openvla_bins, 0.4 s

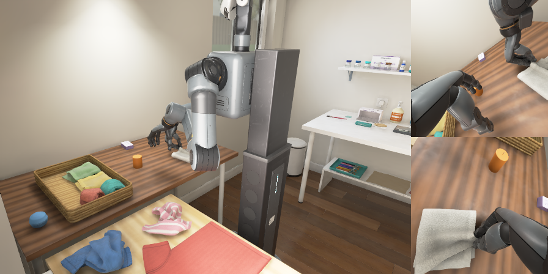R -156 59 1499, 51 71 48, -78 62 -8, 0, tips 16 38 125, 24 53 126, 6 48 124, -13 48 121. L -210 40 1263, -2 93 36, 81 23 -54, 74, tips 16 -2 124, 28 -92 125, 6 -92 124, -17 -92 121. Base. Camera 1378, 2 -93 -36

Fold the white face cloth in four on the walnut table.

130 127 129 128 130 129 0 128 131 127 128 126 127 128 127 128 128 128 128 128 128 128 128 128 128 196 128 128 128 128 128 128 128 128 128 128 128 128 128 128 128
